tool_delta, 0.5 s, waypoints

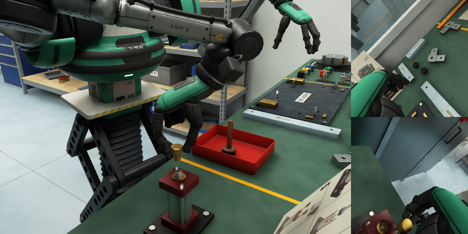R -4 270 484, -2 100 -1, -99 -1 13, 18, tips 14 28 124, 23 62 125, 6 61 125, -10 43 56, -22 42 51. L 363 177 934, 1 100 0, -66 1 75, 96, tips 15 12 123, 21 -106 124, 4 -106 125, -12 -107 122, -28 -104 102. Base. Camera 435, -1 40 92, 100 2 0

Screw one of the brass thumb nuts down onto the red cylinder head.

R500501513497503500485t500510497i499495499m500494498r500500500l501500500 L500500500 B500500500
